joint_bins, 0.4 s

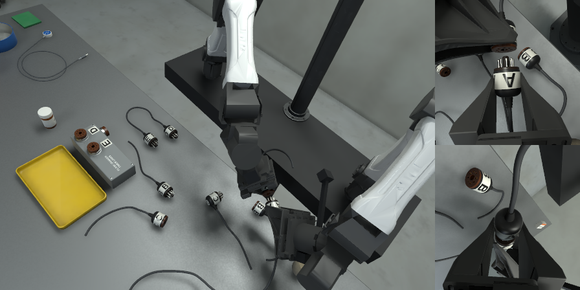R joints 52 32 87 29 59 12, 282 140 111, -13 68 -72, -71 44 54, 31. L joints -6 10 126 48 48 44, 307 188 107, 2 -68 -74, -78 45 -43, 31. Camera 681 270 741, -49 -38 -79, -73 67 13

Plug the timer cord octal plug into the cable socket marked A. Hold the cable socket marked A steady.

128 128 128 128 128 128 72 133 126 129 127 129 131 70
